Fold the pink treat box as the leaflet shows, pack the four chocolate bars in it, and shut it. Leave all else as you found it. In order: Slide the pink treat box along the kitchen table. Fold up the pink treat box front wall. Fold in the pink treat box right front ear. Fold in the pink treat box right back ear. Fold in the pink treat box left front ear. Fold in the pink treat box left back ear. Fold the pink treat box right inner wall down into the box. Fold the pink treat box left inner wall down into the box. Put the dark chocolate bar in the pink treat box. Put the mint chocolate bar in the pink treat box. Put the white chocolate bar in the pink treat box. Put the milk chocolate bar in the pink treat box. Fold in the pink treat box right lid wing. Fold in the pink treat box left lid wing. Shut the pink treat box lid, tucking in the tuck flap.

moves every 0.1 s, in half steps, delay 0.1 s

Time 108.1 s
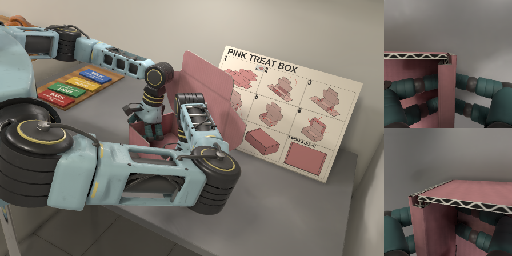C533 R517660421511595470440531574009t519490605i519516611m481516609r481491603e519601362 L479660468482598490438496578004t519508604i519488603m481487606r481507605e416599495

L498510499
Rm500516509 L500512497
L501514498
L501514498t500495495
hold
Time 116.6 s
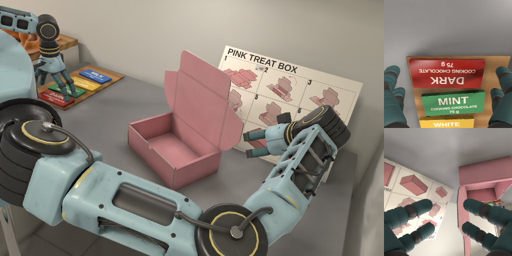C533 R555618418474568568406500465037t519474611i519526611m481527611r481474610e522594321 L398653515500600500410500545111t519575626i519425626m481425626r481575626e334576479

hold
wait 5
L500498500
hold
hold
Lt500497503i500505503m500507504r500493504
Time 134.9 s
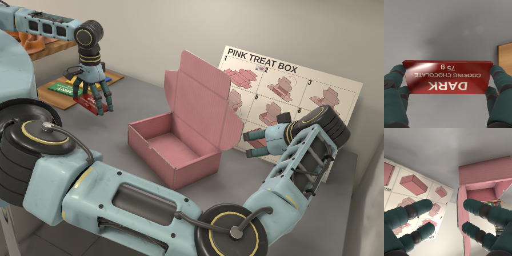C533 R555618417474568568406500465037t519474611i519526611m481527611r481474610e522594321 L439642490500600500426500568111t519568630i519432630m481431630r481568630e364587500

L595462403500524500500
L603472409500520500500
L613482422
L621490431
L625496436e650510480
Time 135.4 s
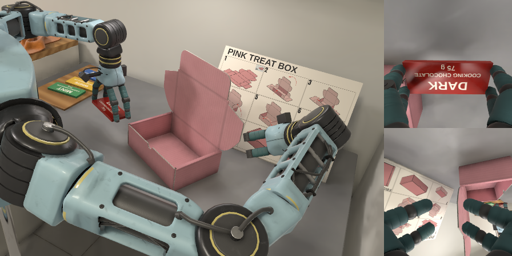C533 R555618417474568568406500465037t519474611i519526611m481527611r481474610e522594321 L461635471499600500437499578111t519568630i519432630m481431630r481568630e393590503

L628498439e643504469
L628498439e638496459
L630498440
L629498441
L623498445
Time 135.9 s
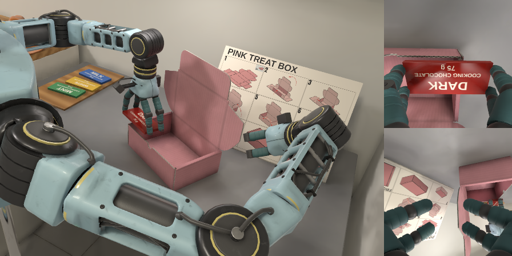C533 R555618417474568568406500465037t519474611i519526611m481527611r481474610e522594321 L485635460499600500437499578111t519568630i519432630m481431630r481568630e420590494

L587500460
L550500477
hold
hold
hold
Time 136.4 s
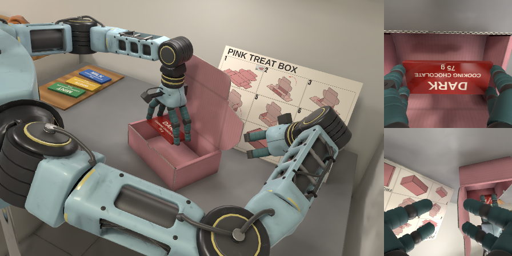C533 R555618417474568568406500465037t519474611i519526611m481527611r481474610e522594321 L499635454500600500437499578111t519568630i519432630m481431630r481568630e430589487

hold
hold
hold
L496498502
hold
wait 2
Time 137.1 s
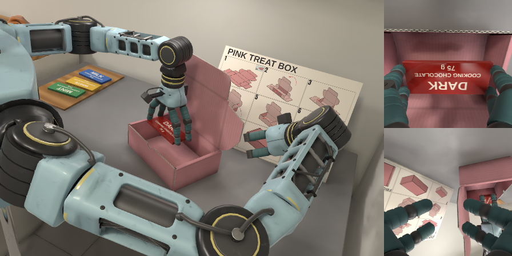C533 R555618417474568568407500465037t519474611i519526611m481527611r481474610e522594321 L499635454500600500437500578111t519568630i519432630m481431630r481568630e430589488

L510528490
L520560480
L520590480
L512602487
L504594495
L498576499
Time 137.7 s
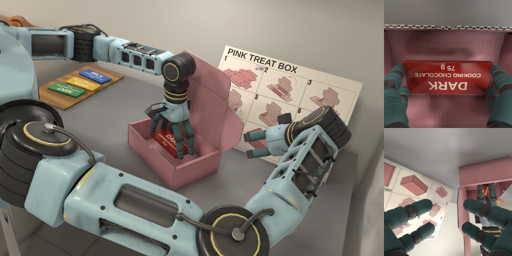C533 R555618417474568568406500465037t519474611i519526611m481527611r481474610e522594321 L502649451500600500437500578111t519568630i519432630m481431630r481568630e433596484

L496548499
hold
hold
L497502500
hold
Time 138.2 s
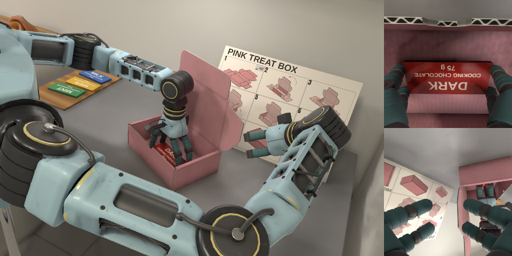C533 R555618417474568568406500465037t519474611i519526611m481527611r481474610e522594321 L502657451500600500437500578111t519568630i519431630m481431630r481568630e432599484

hold
Lt500492503i500514505m500513504r500487504
L497492500t500499500i500501500m500501500r500499500
L497454500t500502500i500498499m500498499r500502499e505476504
L496410502t500504499i500496498m500496498r500504498e507454508
L490380507t500509495i500493495m500492495r500508495
L476378519499502502500t500507496i500495497m500495497r500506497
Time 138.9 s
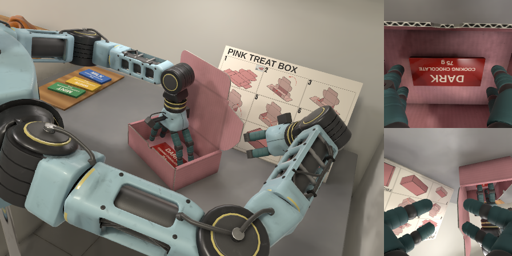C533 R555618417474568568407500465037t519474611i519526611m481527611r481474610e522594321 L502646451500600500437500578111t519572628i519428628m481427627r481571628e432594485

L448408543t500504497i500497498m500498498
L423446567
L402476584t500499500
L393492593
L389500595r500499500
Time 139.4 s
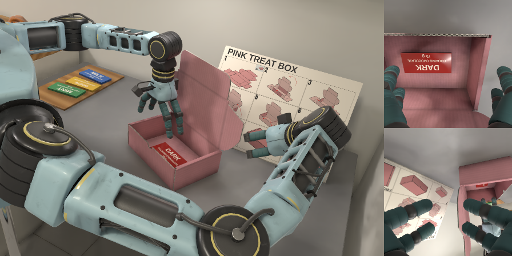C533 R555618417474568568407500464037t519474611i519526611m481527611r481474610e522594321 L488635464501600500438501578111t519576625i519425626m481426626r481576626e418590495

L387504595
L387504595e370490537
L387504595502498501500
L385506594500494503500
L385510591499490502500
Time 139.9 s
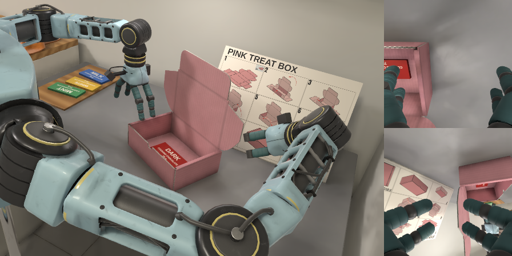C533 R555618417474568568407500464037t519474611i519526611m481527611r481474610e522594321 L466635483501600500437501578111t519575625i519425626m481426626r481575626e393589503

L383514590499482502500
L384516588502478501500
L384516585502474501500
L384516585502472501500
L384518585500470503500
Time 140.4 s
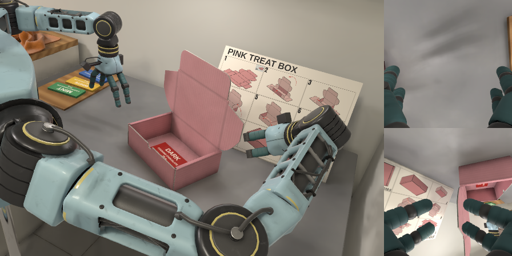C533 R555618417474568568407500464037t519474611i519526611m481527611r481474610e522595321 L444638501501600500426501568111t519575625i519425626m481426626r481575626e367586500

L384518585500470503500
L385516584500470503500
L385516584502470501500
L385516584502470501500
L384516585502470501500
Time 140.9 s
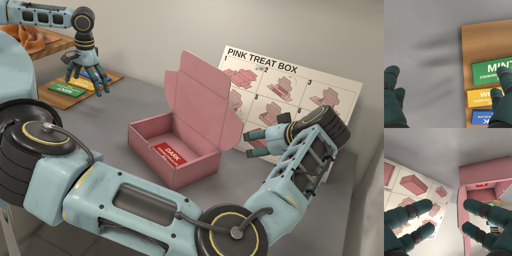C533 R555618418474568568407500465037t519474611i519526611m481527611r481474610e522595321 L419642520500600499413501549111t519575625i519425626m481426626r481575626e349581492

L385516584502470501500
L390516580502472501500
L420512557502480501500
L453506532
hold
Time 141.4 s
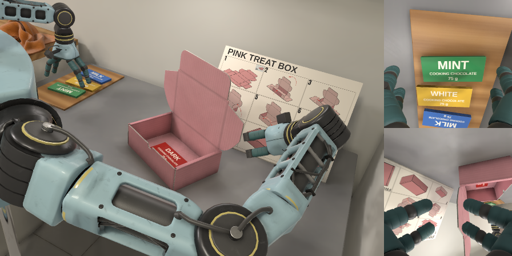C533 R555618418474568568407500465037t519474611i519526611m481527611r481474610e522595321 L403645532500600499407500536111t519575625i519425626m481426626r481575626e342578487

hold
L498498499
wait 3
L501498496
L502498494
hold
